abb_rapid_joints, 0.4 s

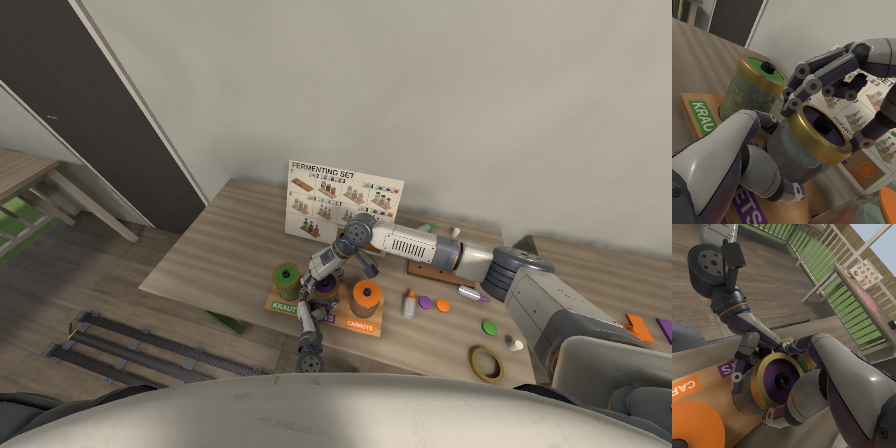R joints 50 25 -78 94 83 -61 -52, 399 30 135, -2 0 -100, -36 93 0, 81, tips 15 0 125, 24 96 126, 6 96 125, -11 43 56, -22 42 51. L joints -24 6 -35 92 80 37 1, 391 36 63, 75 -57 -34, -61 -79 0, 78, tips 15 -2 125, 24 -95 126, 6 -95 126, -10 -40 61, -21 -40 55. Torso joints 915. Base. Head 0 52. Camera 125 0 769, 62 0 -79, 0 -100 0
T_ROB_R: MoveAbsJ [49.6,24.6,-78.4,94.1,82.7,-61.3,-52.2], vmax, fine, tool0;
T_ROB_R: g_MoveTo 80.7;
T_ROB_R: Set_thumb [15.1,0.2,124.8];
T_ROB_R: Set_index [24.0,95.6,125.9];
T_ROB_R: Set_middle [6.1,96.2,125.1];
T_ROB_R: Set_ring [-10.5,43.2,56.4];
T_ROB_R: Set_little [-21.9,41.6,51.3];
T_ROB_L: MoveAbsJ [-23.5,5.9,-35.0,91.6,79.7,37.4,1.3], vmax, fine, tool0;
T_ROB_L: g_MoveTo 78.1;
T_ROB_L: Set_thumb [14.9,-1.9,124.9];
T_ROB_L: Set_index [23.9,-95.0,125.7];
T_ROB_L: Set_middle [6.4,-94.8,125.5];
T_ROB_L: Set_ring [-9.9,-40.2,61.3];
T_ROB_L: Set_little [-20.8,-39.8,55.2];
Set_torso [914.7];
Set_base [0.0,0.0,0.0];
Set_head [-0.1,52.0];

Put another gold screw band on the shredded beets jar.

T_ROB_R: MoveAbsJ [30.7,26.9,-66.1,110.6,34.8,-60.7,8.5], vmax, fine, tool0;
T_ROB_R: g_MoveTo 65.5;
T_ROB_R: Set_thumb [16.8,30.9,123.8];
T_ROB_R: Set_index [22.5,77.0,126.9];
T_ROB_R: Set_middle [5.9,80.2,124.1];
T_ROB_R: Set_ring [-10.7,43.4,56.1];
T_ROB_R: Set_little [-21.2,40.8,52.1];
T_ROB_L: MoveAbsJ [-23.5,5.8,-35.0,91.6,79.6,37.6,1.4], vmax, fine, tool0;
T_ROB_L: g_MoveTo 63.1;
T_ROB_L: Set_thumb [17.0,-35.4,122.3];
T_ROB_L: Set_index [23.0,-76.5,126.5];
T_ROB_L: Set_middle [5.6,-76.3,123.5];
T_ROB_L: Set_ring [-9.8,-40.6,58.1];
T_ROB_L: Set_little [-21.0,-40.3,52.2];
